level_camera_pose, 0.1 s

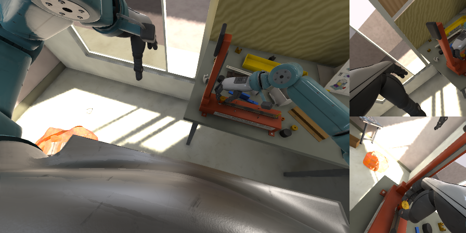R 207 475 315, -7 100 4, -88 -8 47, 18, tips 14 28 124, 24 60 125, 6 60 125. L -77 253 292, 0 100 0, -24 0 -97, 96, tips 15 12 123, 21 -106 124, 4 -106 125. Base. Camera 1360, 0 90 43, 100 0 0
R552619329493600504412492547018t500500500i500500500m500500500 L481563323500600500476500403096t500500500i500500500m500500500 B500500500

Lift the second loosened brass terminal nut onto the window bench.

R552619329492600500400492503003t501508498i499495499m500495498
